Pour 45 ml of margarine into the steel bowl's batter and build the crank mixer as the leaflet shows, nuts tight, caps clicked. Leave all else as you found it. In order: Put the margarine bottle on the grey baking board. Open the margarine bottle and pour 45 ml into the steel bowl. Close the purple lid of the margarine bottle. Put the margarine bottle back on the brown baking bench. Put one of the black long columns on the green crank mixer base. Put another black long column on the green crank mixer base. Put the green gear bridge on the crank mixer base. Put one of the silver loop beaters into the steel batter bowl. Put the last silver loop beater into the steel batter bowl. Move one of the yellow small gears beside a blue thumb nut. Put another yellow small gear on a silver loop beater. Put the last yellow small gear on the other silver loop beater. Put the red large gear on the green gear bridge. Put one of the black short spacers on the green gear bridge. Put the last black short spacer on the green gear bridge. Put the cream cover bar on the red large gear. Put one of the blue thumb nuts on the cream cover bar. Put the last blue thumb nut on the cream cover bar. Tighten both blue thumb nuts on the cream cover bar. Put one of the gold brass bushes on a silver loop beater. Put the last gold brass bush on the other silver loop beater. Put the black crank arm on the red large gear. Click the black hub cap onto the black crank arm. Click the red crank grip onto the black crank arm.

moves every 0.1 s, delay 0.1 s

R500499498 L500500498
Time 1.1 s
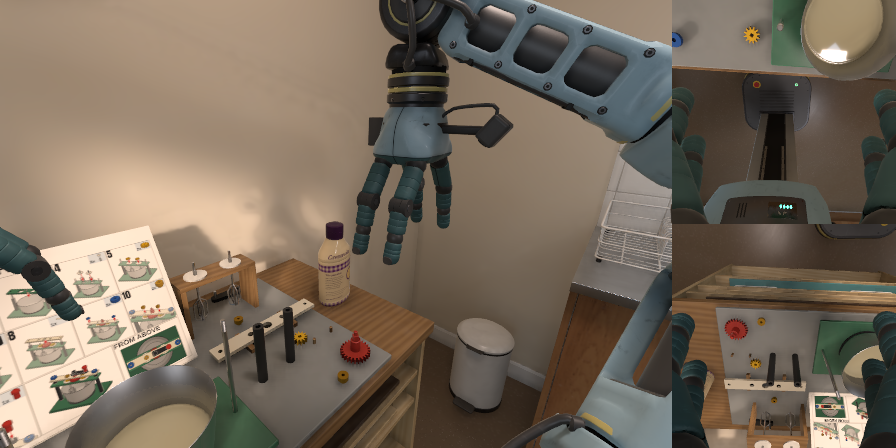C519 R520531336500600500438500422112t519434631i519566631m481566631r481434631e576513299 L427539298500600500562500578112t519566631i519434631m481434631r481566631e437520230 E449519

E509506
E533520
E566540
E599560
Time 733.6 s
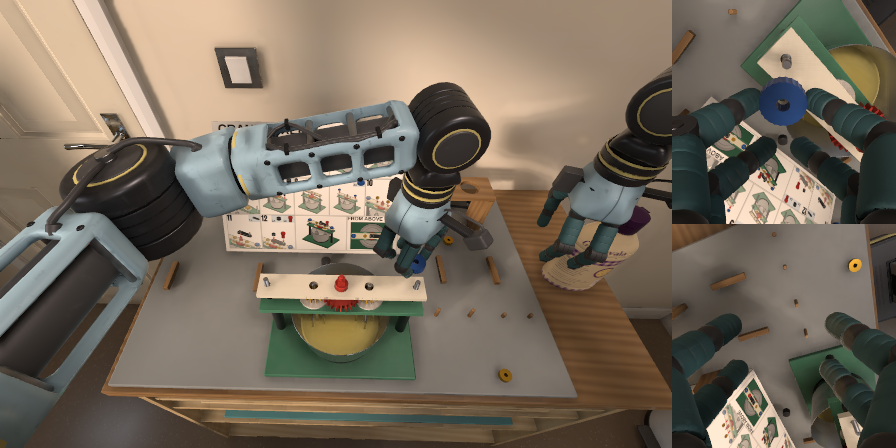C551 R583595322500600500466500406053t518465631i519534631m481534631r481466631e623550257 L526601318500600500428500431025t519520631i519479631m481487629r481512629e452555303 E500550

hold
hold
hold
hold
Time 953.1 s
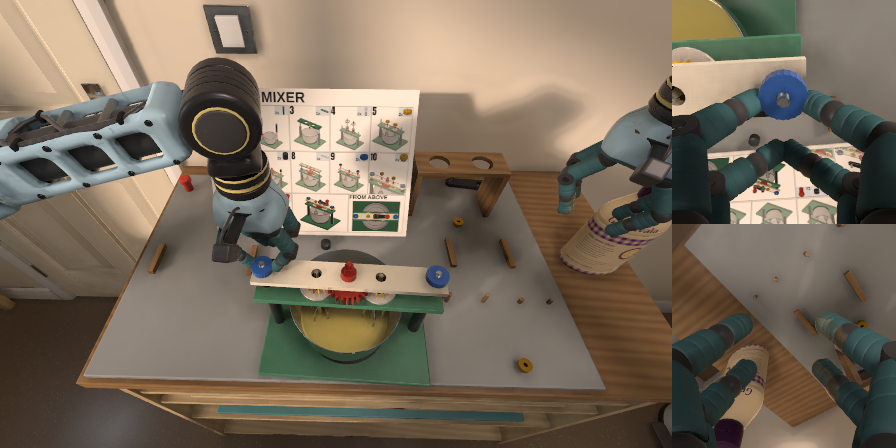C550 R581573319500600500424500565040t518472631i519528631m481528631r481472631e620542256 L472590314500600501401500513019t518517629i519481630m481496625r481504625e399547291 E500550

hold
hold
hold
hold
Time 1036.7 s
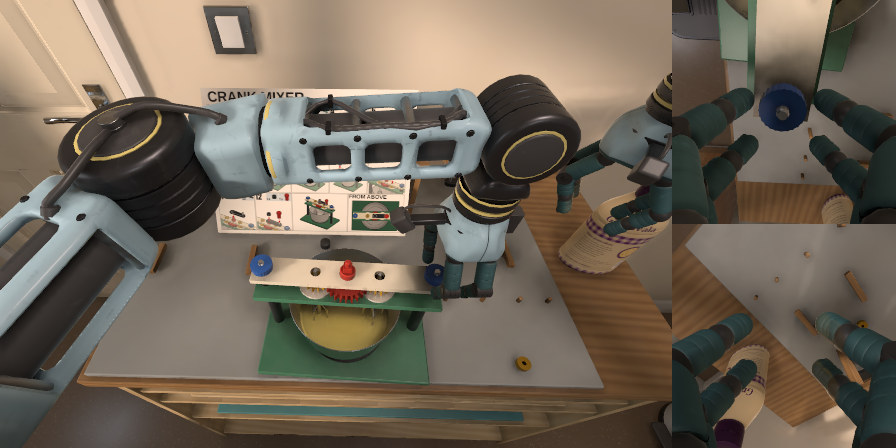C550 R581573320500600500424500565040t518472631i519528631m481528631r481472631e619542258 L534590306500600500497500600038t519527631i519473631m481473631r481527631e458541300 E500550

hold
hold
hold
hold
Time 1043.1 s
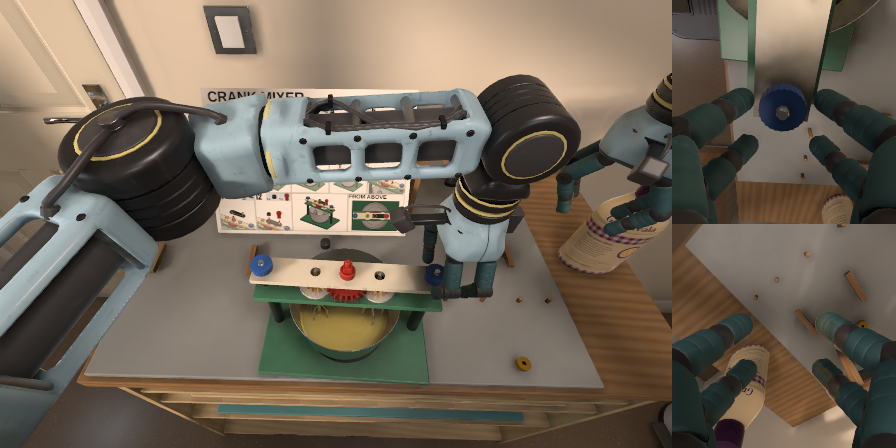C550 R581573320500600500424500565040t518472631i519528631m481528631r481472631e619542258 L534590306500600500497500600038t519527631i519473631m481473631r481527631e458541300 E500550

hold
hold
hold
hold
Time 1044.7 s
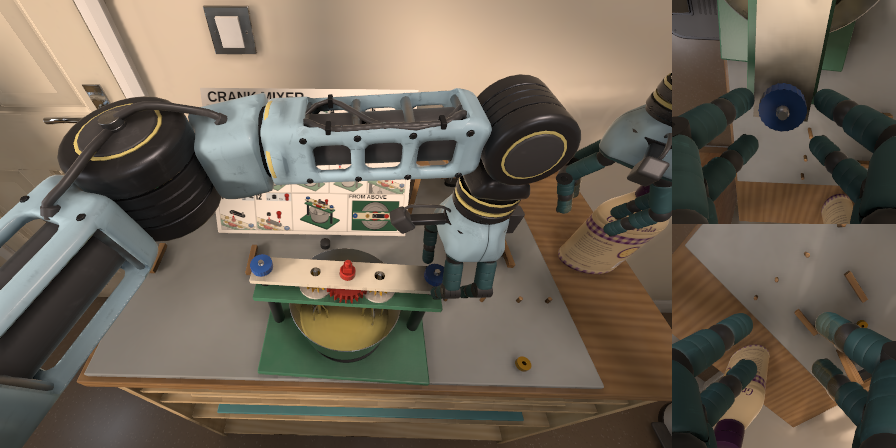C550 R581573320500600500424500565040t518472631i519528631m481528631r481472631e619542258 L534590306500600500497500600038t519527631i519473631m481473631r481527631e458541300 E500550

hold
hold
hold
hold
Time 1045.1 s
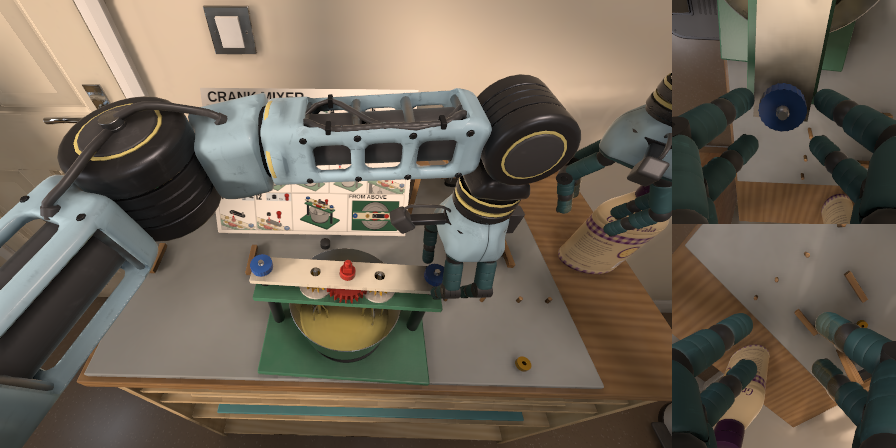C550 R581573320500600500424500565040t518472631i519528631m481528631r481472631e619542258 L534590306500600500497500600038t519527631i519473631m481473631r481527631e458541300 E500550

hold
hold
hold
hold
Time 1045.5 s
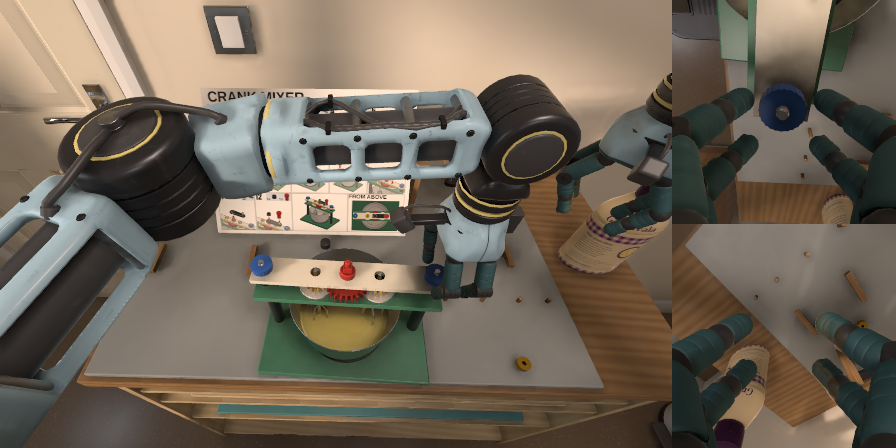C550 R581573320500600500424500565040t518472631i519528631m481528631r481472631e619542258 L534590306500600500497500600038t519527631i519473631m481473631r481527631e458541300 E500550

hold
hold
hold
hold
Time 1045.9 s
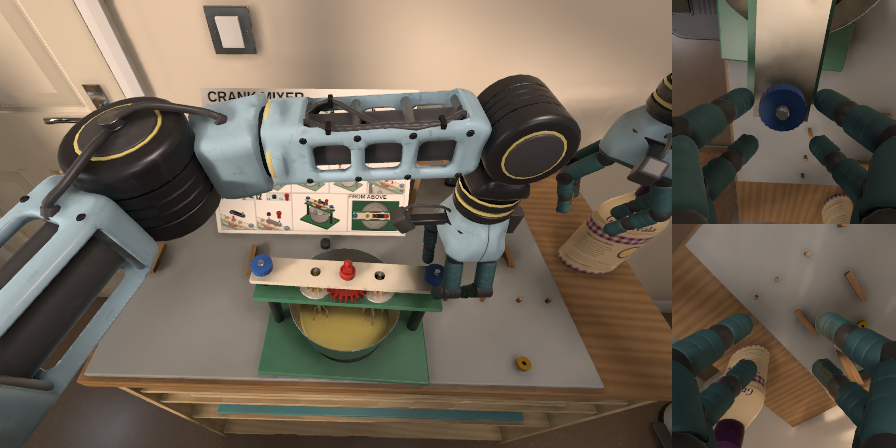C550 R581573320500600500424500565040t518472631i519528631m481528631r481472631e619542258 L534590306500600500497500600038t519527631i519473631m481473631r481527631e458541300 E500550

hold
hold
hold
hold
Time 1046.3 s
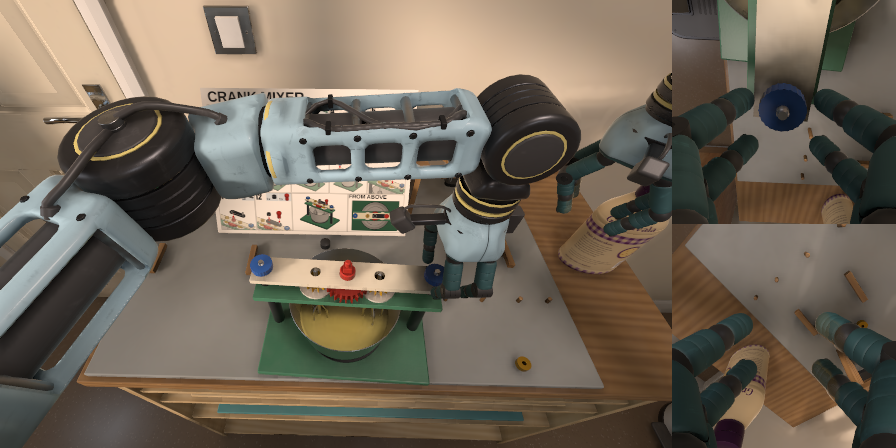C550 R581573320500600500424500565040t518472631i519528631m481528631r481472631e619542258 L534590306500600500497500600038t519527631i519473631m481473631r481527631e458541300 E500550

hold
hold
hold
R499504496t500499500i500501500m500501500r500499500 L501499498
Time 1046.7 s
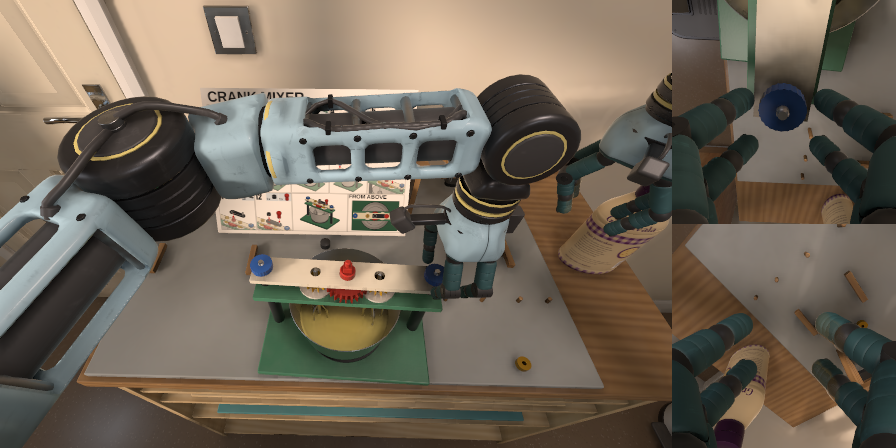C550 R581573320500600500424500565040t518472631i519528631m481528631r481472631e619542258 L534590306500600500497500600038t519527631i519473631m481473631r481527631e458541300 E500550

R499508494 L502498498
R498513491
R498516490500501500500 L500496499
R498519489 L496485500
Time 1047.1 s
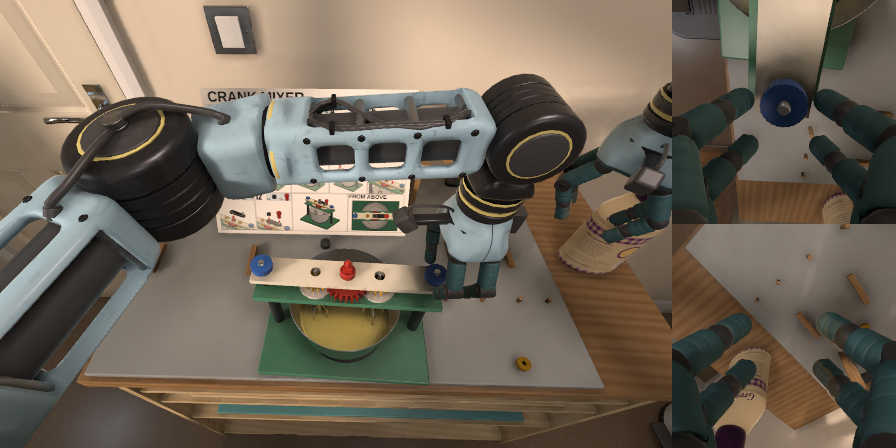C550 R580578317500600500424500565041t518471631i519529631m481529631r481471631e620543255 L535590305500600500497500600038t519527631i519473631m481473631r481527631e458541299 E500550

R498521488 L490474500500499500500
R497522487500501500500 L472475502500498500500
R497523486 L454483505500497500500
R497523486500502500500 L441490507500497500500e445498509
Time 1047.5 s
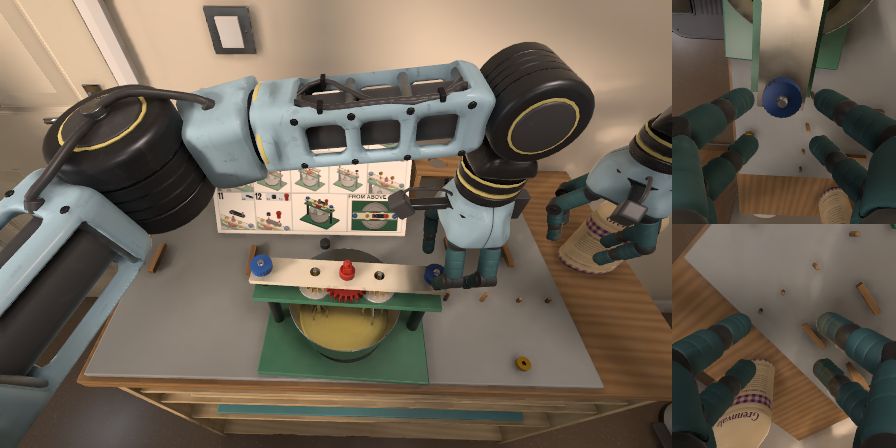C550 R580585314500600500425500566041t518471631i519529631m481529631r481471631e621546251 L529583306500600500496500600038t519527631i519473631m481473631r481527631e450538301 E500550

R496523487 L436493508500496500500e440498505
R497523486 L435494507500496500500
R498524486500501500500 L436494507499496501500
R498524486 L436494507499496501500
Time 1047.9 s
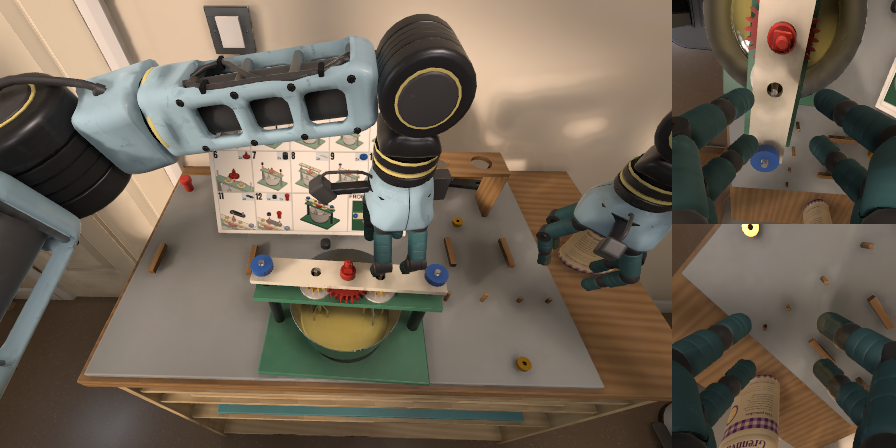C550 R579594309500600500426500568041t518471631i519529631m481529631r481471631e623548246 L508580309502600500491500600038t519527631i519473631m481473631r481527631e429538302 E500550

R498524486500502500500 L436495507499495501500
R498524486 L436496507500494501500
R498523487500502500500 L435496507500494501500e447503479
R497523487 L436496507500494501500e449502475
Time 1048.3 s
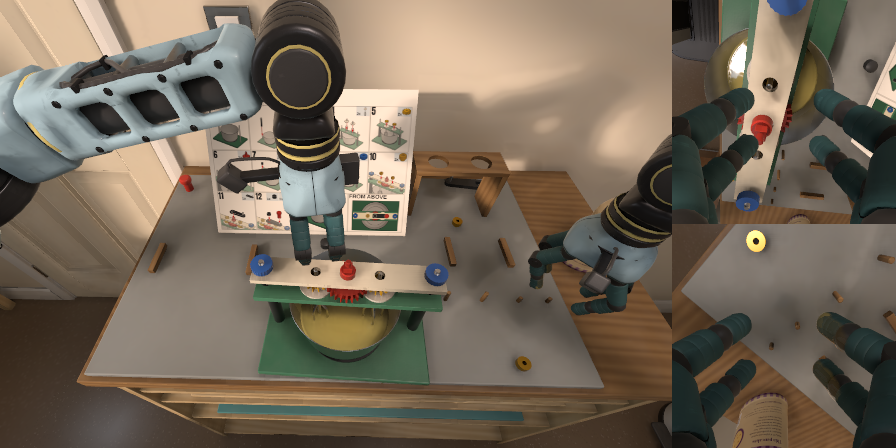C550 R579603305500600500428500569041t518471631i519529631m481529631r481471631e623549242 L485578313502600500485500599038t519527631i519473631m481473631r481527631e409540297 E500550

R498524486500501500500 L435496507499494501500e453502472
R498524486500501500500 L436496507499494502500
R498524486 L436496507499494501500
R498523487500501500500 L436496507500494501500
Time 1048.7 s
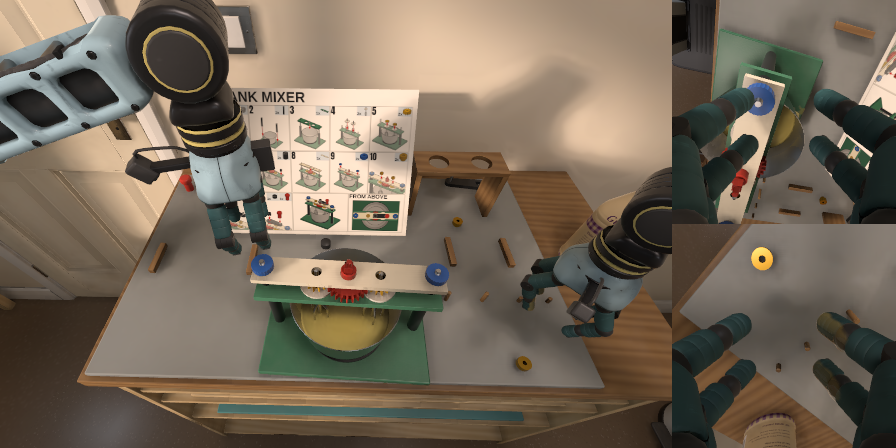C550 R579613300500600500429500570041t518471631i519529631m481529631r481471631e624550238 L460576316501600500476500597038t519527631i519473631m481473631r481527631e392542286 E500550

R498523487500502500500 L435496507500495501500
R498522487 L436496507500495501500
R498520488 L436495507500496501500
R499518489500501500500 L437495508500496501500e479502468
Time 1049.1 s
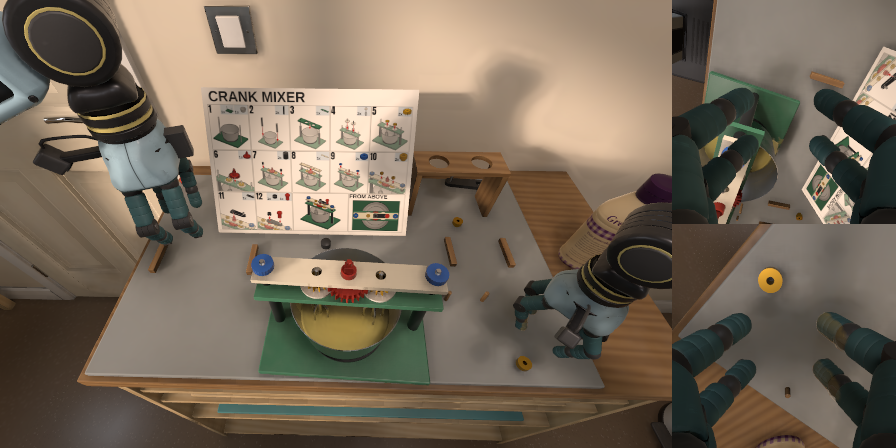C550 R578620296500600500430500571041t518471631i519529631m481529631r481471631e624551236 L440575319501600500471500596038t519527631i519473631m481473631r481527631e381544273 E500550

R499516490 L439495507500496501500e482500469
R499512492 L448496506
R499510494 L460497504500498501500
L476498502
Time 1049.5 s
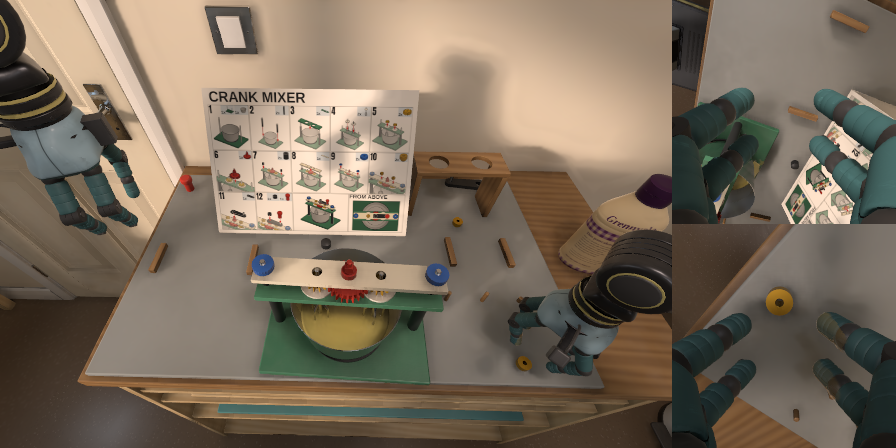C550 R578626293500600500430500572041t518471631i519529631m481529631r481471631e624551235 L419573322501600500467500594038t519527631i519473631m481473631r481527631e375544264 E500550

hold
hold
L500500499
L500500499
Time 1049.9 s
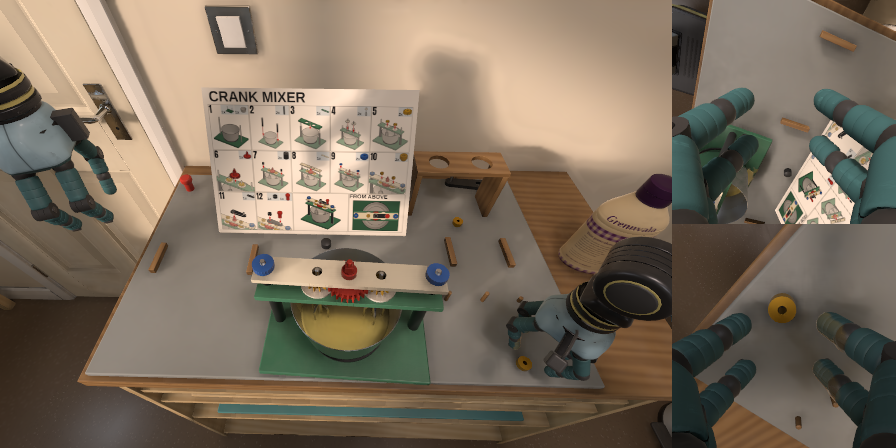C550 R578627293500600500430500572041t518471631i519529631m481529631r481471631e624551235 L416573322501600500466500594038t519527631i519473631m481473631r481527631e375544263 E500550

hold
hold
hold
L501500499
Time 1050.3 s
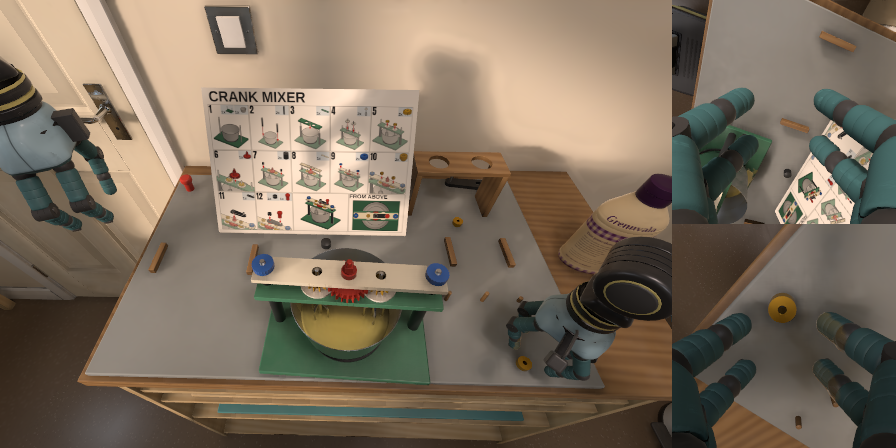C550 R578627293500600500430500572041t518471631i519529631m481529631r481471631e624551235 L416573322500600500466500594038t519527631i519473631m481473631r481527631e375544263 E500550

hold
hold
hold
hold
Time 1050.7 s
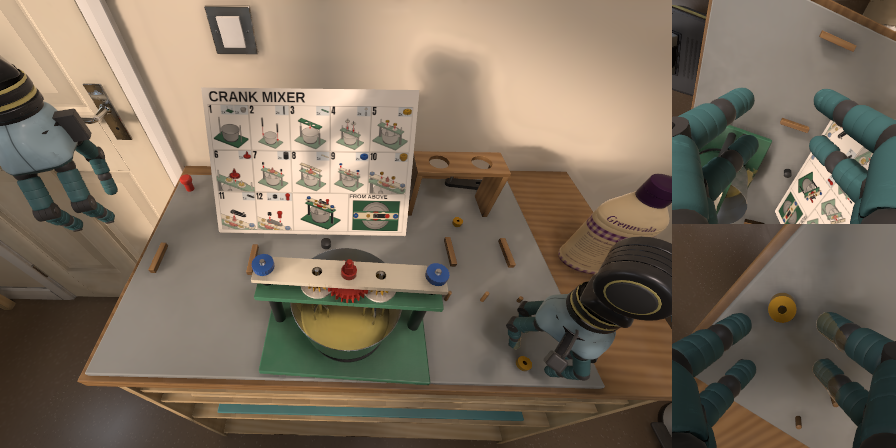C550 R578627293500600500430500572041t518471631i519529631m481529631r481471631e624551235 L416573322500600500466500594038t519527631i519473631m481473631r481527631e375544263 E500550

hold
hold
hold
hold
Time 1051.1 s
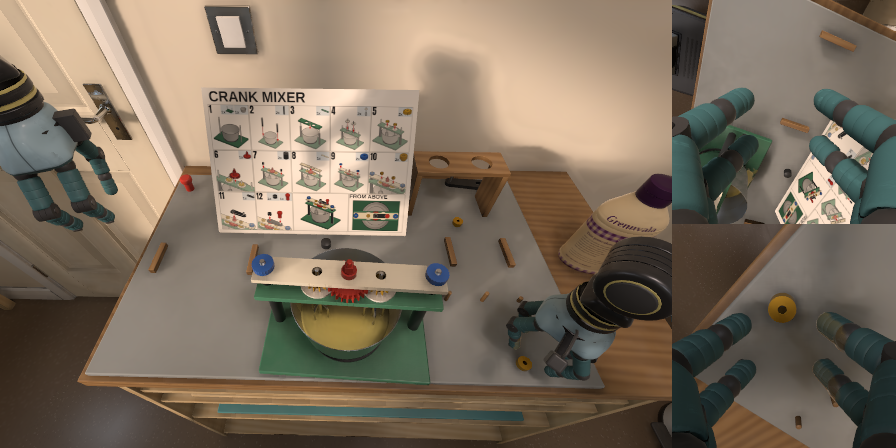C550 R578627293500600500430500572041t518471631i519529631m481529631r481471631e624551235 L416573322500600500466500594038t519527631i519473631m481473631r481527631e375544263 E500550

hold
hold
hold
hold
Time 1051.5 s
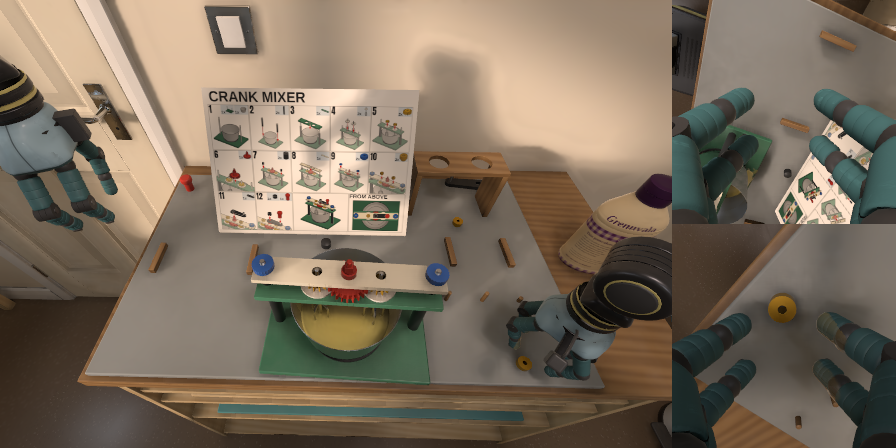C550 R578627293500600500430500572041t518471631i519529631m481529631r481471631e624551235 L416573322500600500466500594038t519527631i519473631m481473631r481527631e375544263 E500550

hold
hold
hold
hold
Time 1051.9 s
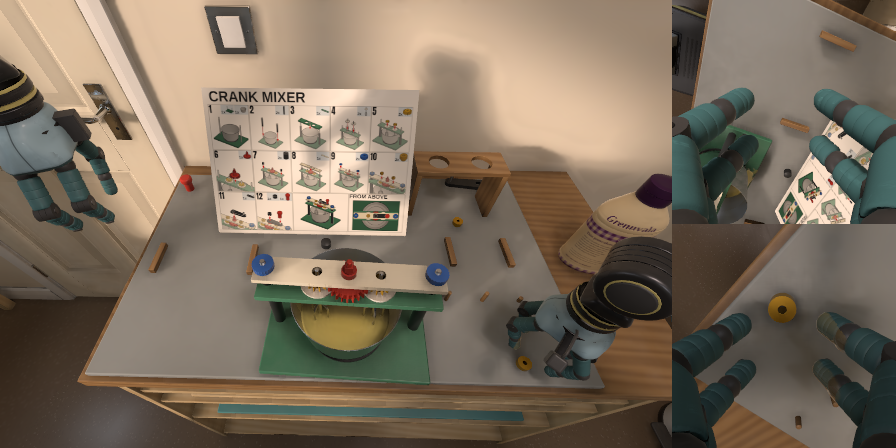C550 R578627293500600500430500572041t518471631i519529631m481529631r481471631e624551235 L416573322500600500466500594038t519527631i519473631m481473631r481527631e375544263 E500550

hold
hold
hold
hold
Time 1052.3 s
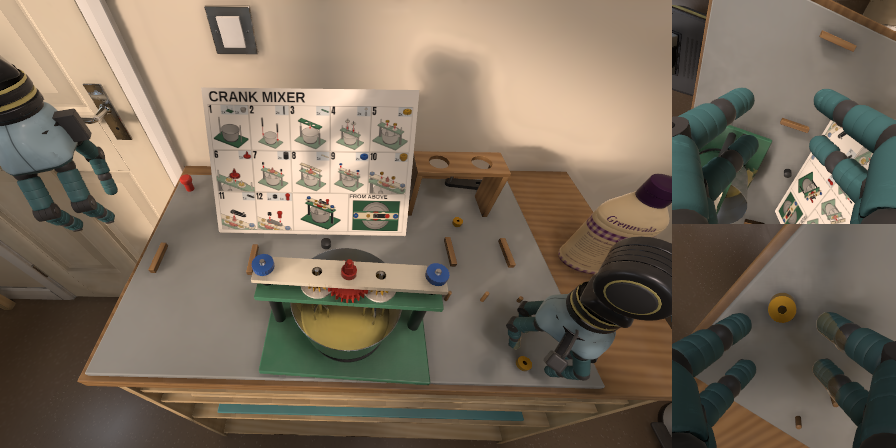C550 R578627293500600500430500572041t518471631i519529631m481529631r481471631e624551235 L416573322500600500466500594038t519527631i519473631m481473631r481527631e375544263 E500550

hold
hold
hold
R500508498500501500500
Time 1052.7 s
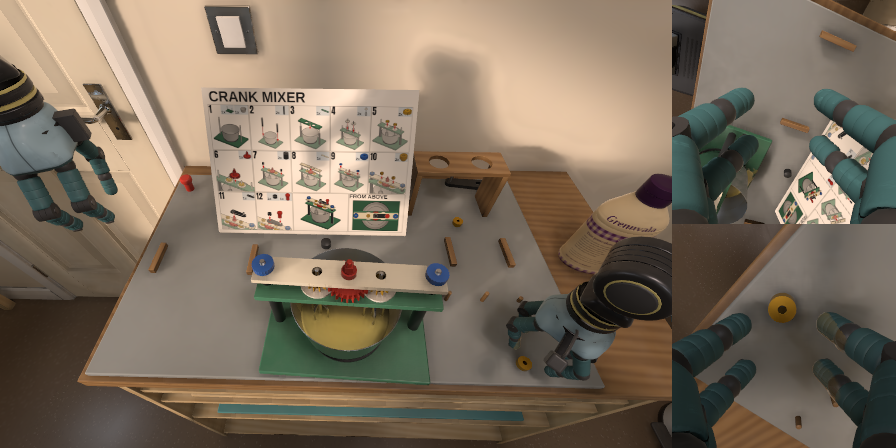C550 R578627293500600500430500572041t518471631i519529631m481529631r481471631e624551235 L416573322500600500466500594038t519527631i519473631m481473631r481527631e375544263 E500550

R501516498
R501520498
R500518498
R500511498
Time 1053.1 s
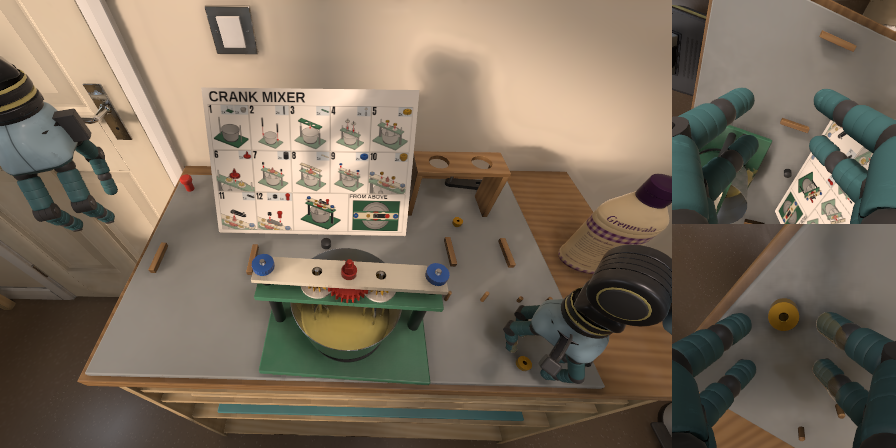C550 R578633292500600500431500572041t518471631i519529631m481529631r481471631e624552237 L416573322500600500466500594038t519527631i519473631m481473631r481527631e375544263 E500550

hold
hold
hold
R500500499
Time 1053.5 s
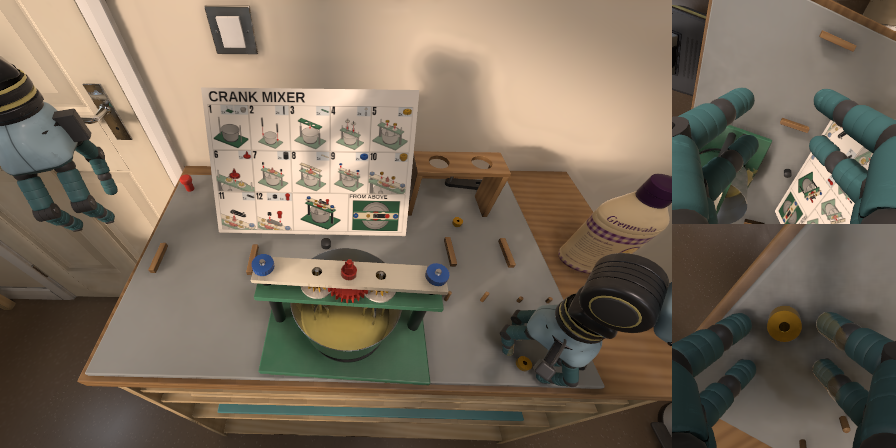C550 R578634292500600500431500572041t518471631i519529631m481529631r481471631e624552237 L416573322500600500466500594038t519527631i519473631m481473631r481527631e375544263 E500550

hold
hold
hold
hold
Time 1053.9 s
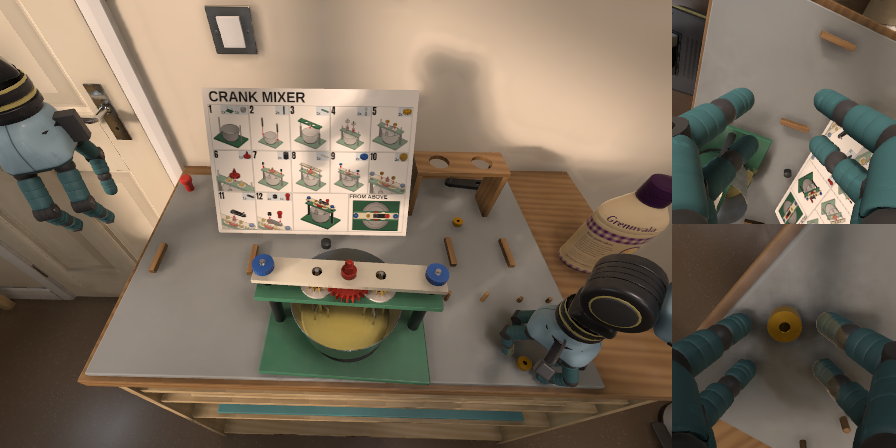C550 R578634292500600500431500572041t518471631i519529631m481529631r481471631e624552238 L416573322500600500466500594038t519527631i519473631m481473631r481527631e375544263 E500550

hold
hold
hold
hold
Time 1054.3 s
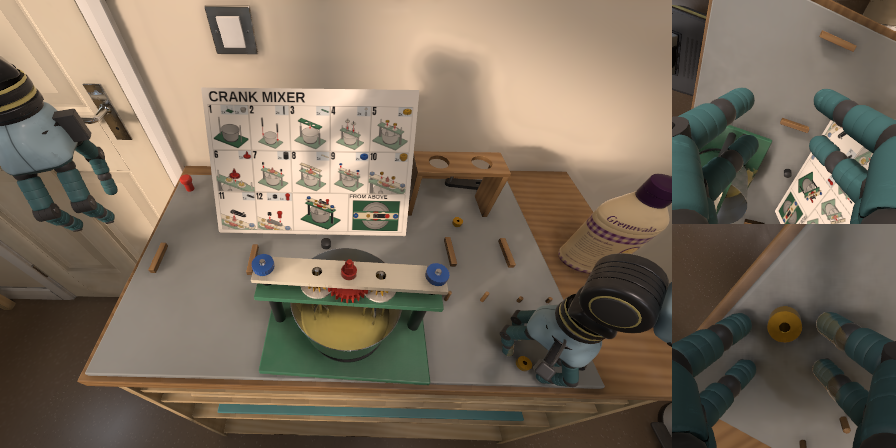C550 R578634292500600500431500572041t518471631i519529631m481529631r481471631e624552237 L416573322500600500466500594038t519527631i519473631m481473631r481527631e375544263 E500550

hold
hold
hold
hold
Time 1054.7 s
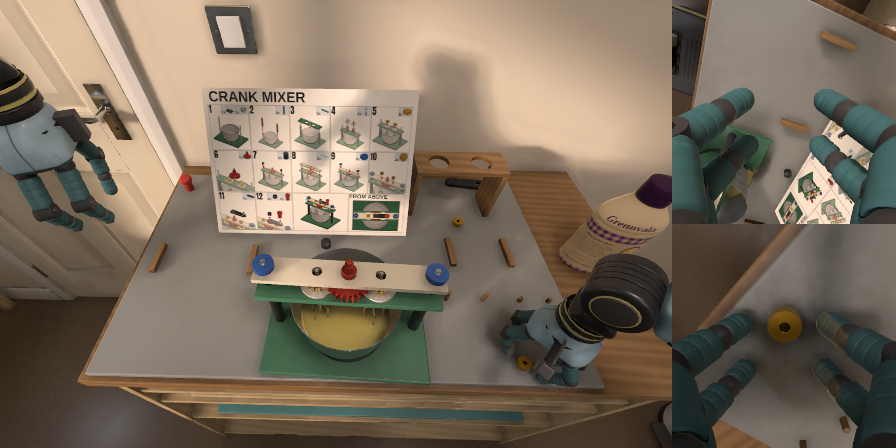C550 R578634292500600500431500572041t518471631i519529631m481529631r481471631e624552237 L416573322500600500466500594038t519527631i519473631m481473631r481527631e375544263 E500550

hold
hold
hold
hold
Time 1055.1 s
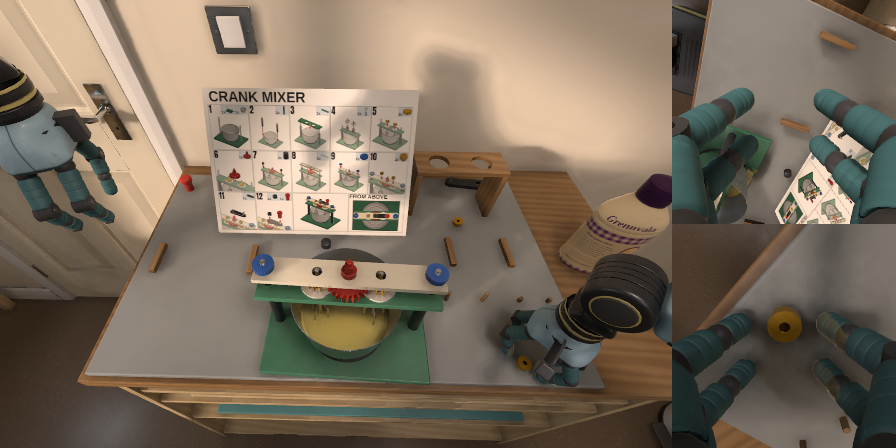C550 R578634292500600500431500572041t518471631i519529631m481529631r481471631e624552237 L416573322500600500466500594038t519527631i519473631m481473631r481527631e375544263 E500550

hold
hold
hold
hold
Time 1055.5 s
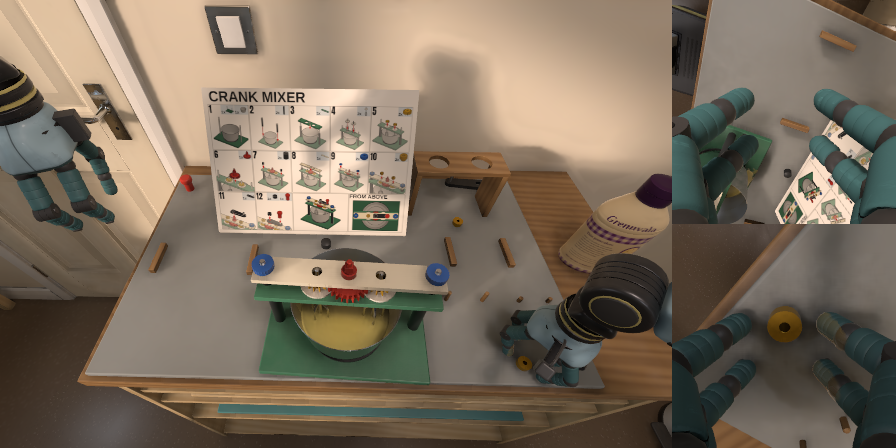C550 R578634292500600500431500572041t518471631i519529631m481529631r481471631e624552237 L416573322500600500466500594038t519527631i519473631m481473631r481527631e375544263 E500550

hold
hold
hold
hold
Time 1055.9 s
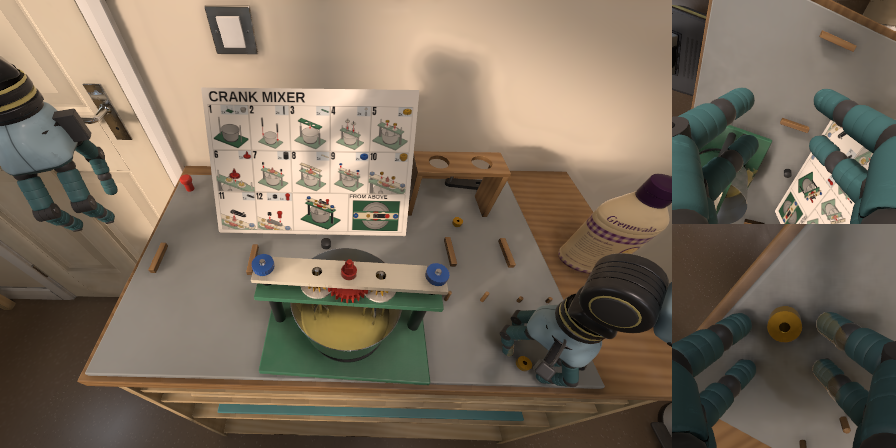C550 R578634292500600500431500572041t518471631i519529631m481529631r481471631e624552237 L416573322500600500466500594038t519527631i519473631m481473631r481527631e375544263 E500550

hold
hold
Rt500506500i500494500m500494500r500506500
Rt500512500i500488500m500488500r500512500
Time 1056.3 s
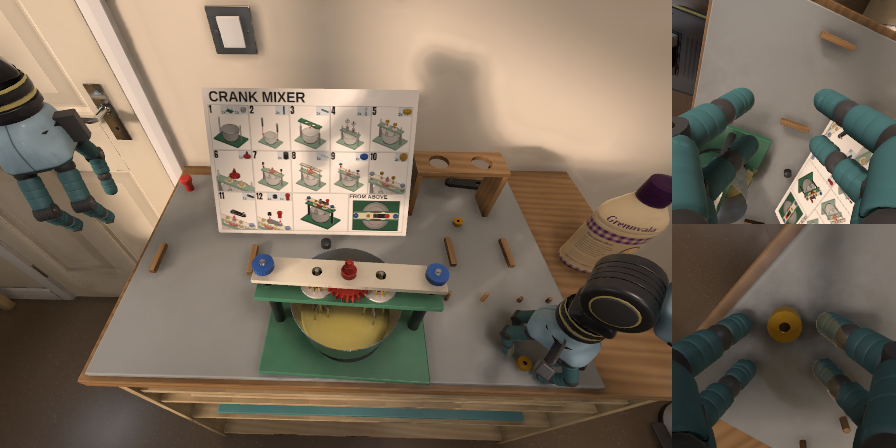C550 R578634292500600500431500572039t518473631i519528631m481528631r481472631e624552237 L416573322500600500466500594038t519527631i519473631m481473631r481527631e375544263 E500550

Rt500512500i500488500m500488500r500512500
Ri500489500m500489500r500511500
Rt500504499i500495499m500494499r500506499
Rt500507498i500491497m500491497r500509497
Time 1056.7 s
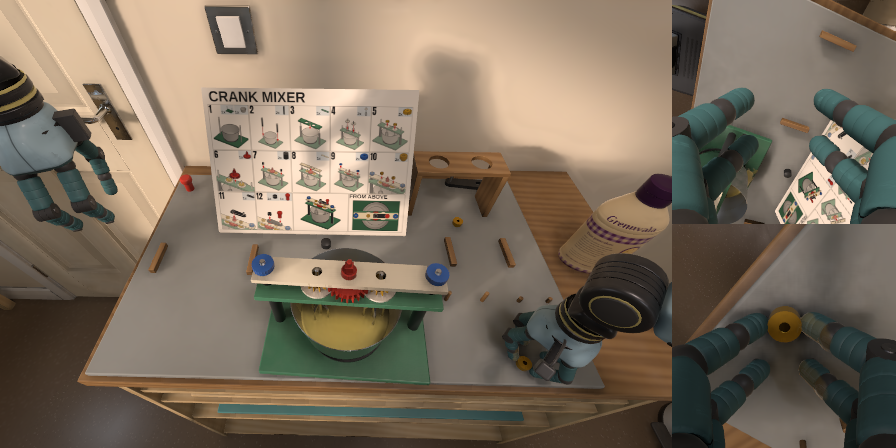C550 R578634292500600500431500572018t518483631i519517631m481516631r481484631e624552237 L416573322500600500466500594038t519527631i519473631m481473631r481527631e375544263 E500550

Rt500510496i500486494m500488494r500512494
hold
R500497499t500510496i500485494m500492497r500508497
R498486499
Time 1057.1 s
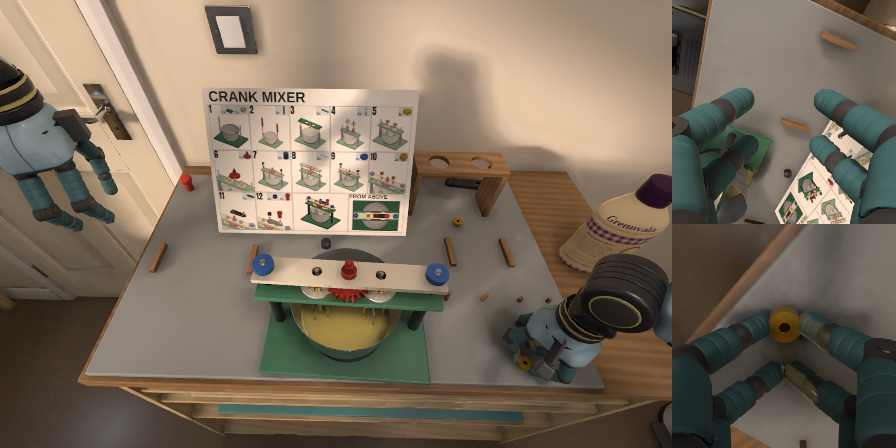C550 R578634292500600500431500572015t518485630i519516631m481507627r481494627e624552237 L416573322500600500466500594038t519527631i519473631m481473631r481527631e375544263 E500550

R496471500
R490457503
R483449504
R480445506
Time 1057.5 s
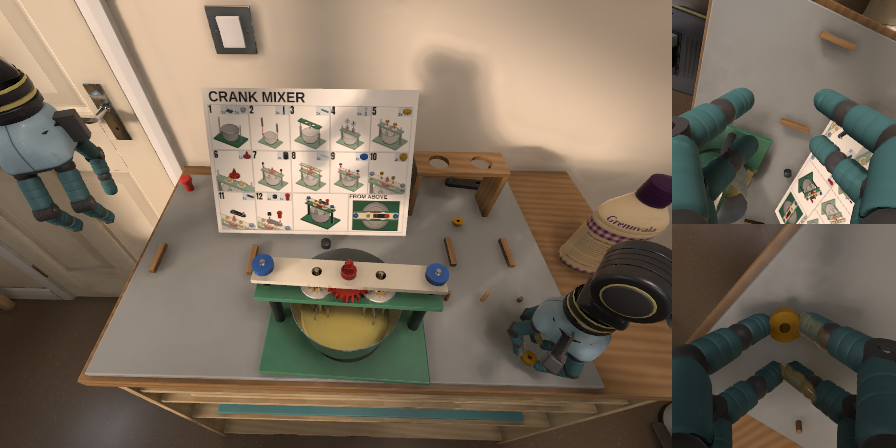C550 R576623293500600500431500572015t518485630i519516631m481507628r481494628e624551236 L416573322500600500466500594038t519527631i519473631m481473631r481527631e375544263 E500550

R478443506
R478442506
R478442505
R478443505500500501500e494488529
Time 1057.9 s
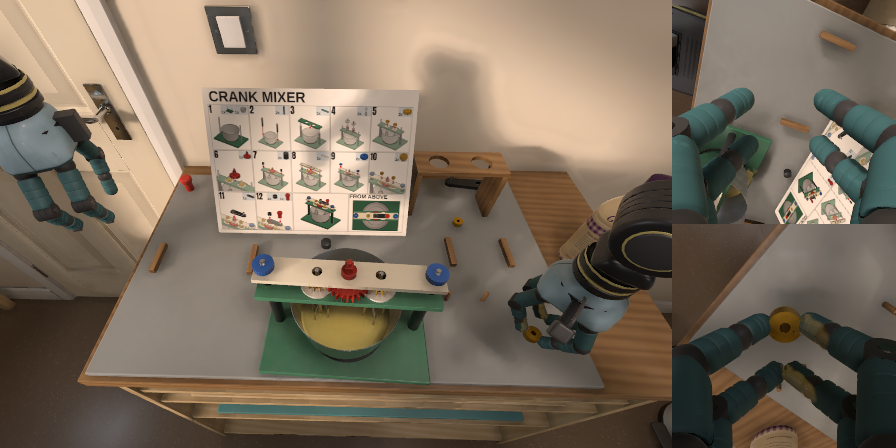C550 R567600296500600500431500572015t518485630i519516631m481507628r481494628e624549244 L416573322500600500466500594038t519527631i519473631m481473631r481527631e375544263 E500550

R476444506e492484533
R469452508e487479542
R461462511e482478549
R451477514e475480556
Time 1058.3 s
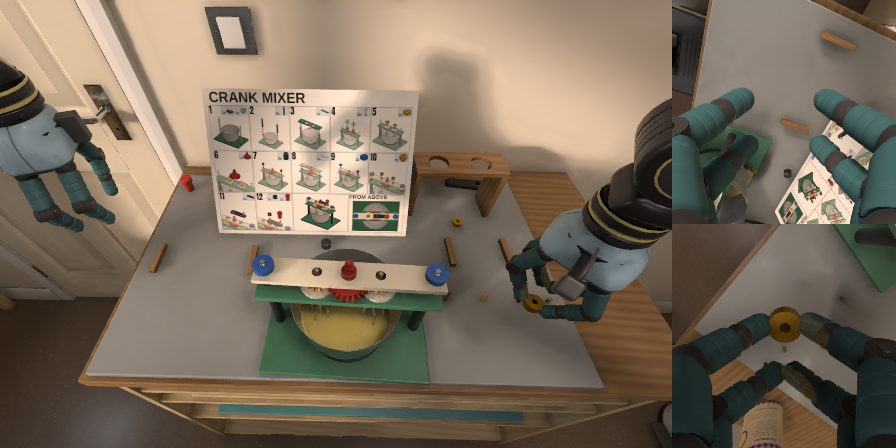C550 R557583299500600500431500572015t518485630i519516631m481507628r481494628e620543258 L416574322500600500466500594038t519527631i519473631m481473631r481527631e375545263 E500550

R444489515
R441497516
R440499516500500501500
R442500516
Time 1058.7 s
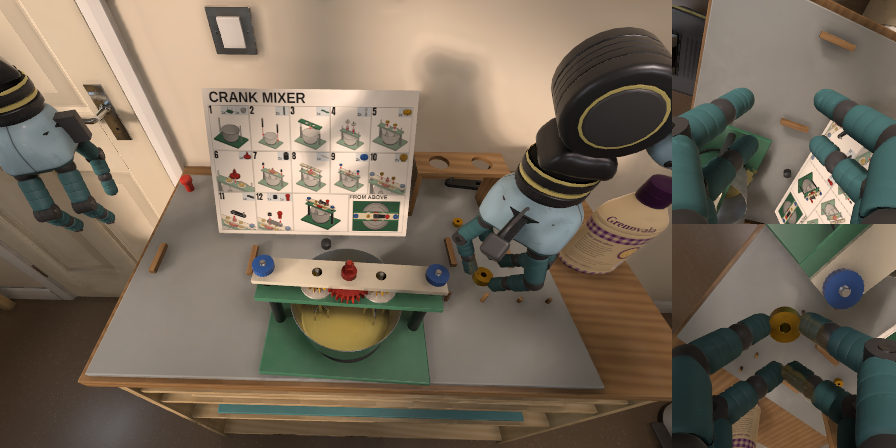C550 R537580305500600500431501572015t518485630i519516631m481507628r481494628e607537278 L416574322500600500466500594038t519527631i519473631m481473631r481527631e375544263 E500550

R444501515e454490540
R452501512
R463500509
R478500505
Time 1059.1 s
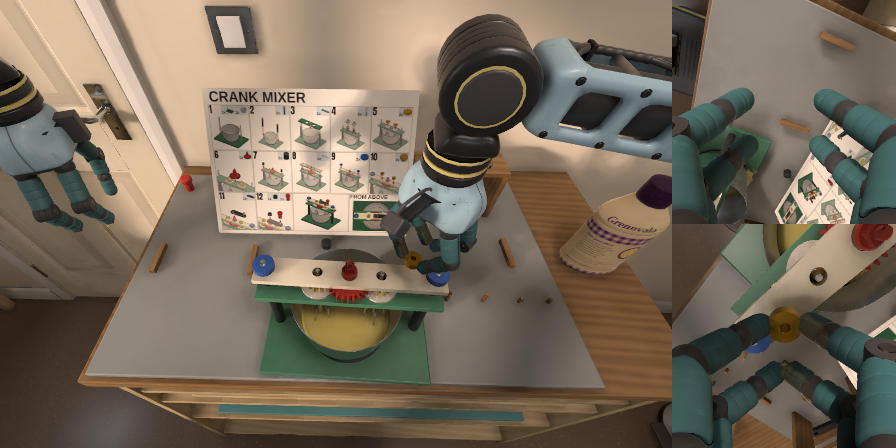C550 R519580310500600499431501572015t518485630i519516631m481507628r481494628e593534290 L416574322500600500466500594038t519527631i519473631m481473631r481527631e375544263 E500550

hold
hold
hold
hold
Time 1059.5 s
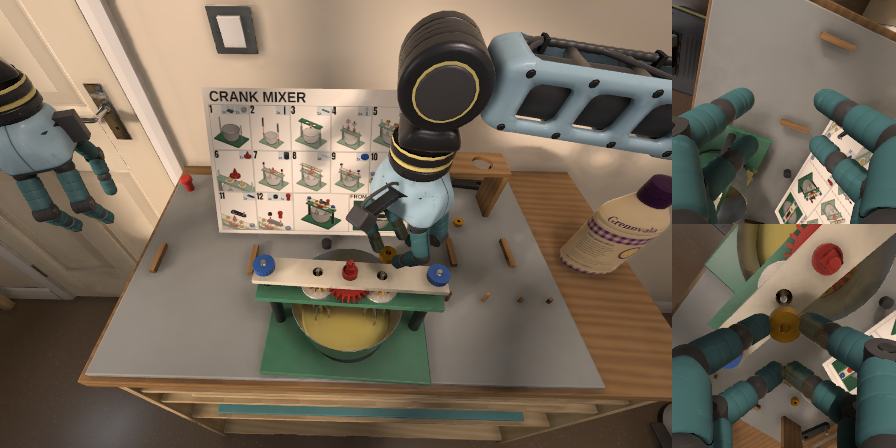C550 R517580310500600500431500573015t518485630i519516631m481507628r481494628e591534291 L416573322500600500466500594038t519527631i519473631m481473631r481527631e375544263 E500550

hold
hold
L501499499
hold
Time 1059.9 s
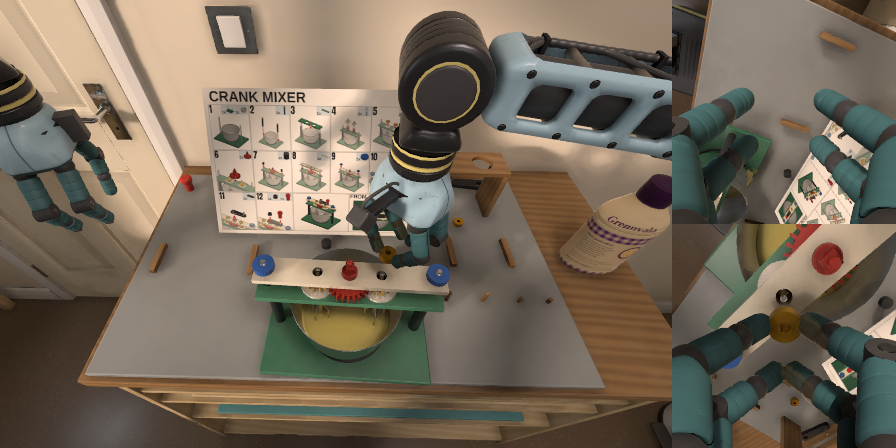C550 R517581310500600500431500572015t518485630i519516631m481507628r481494628e591534291 L416573322500600500466500594038t519527631i519473631m481473631r481527631e375544263 E500550

hold
hold
hold
hold
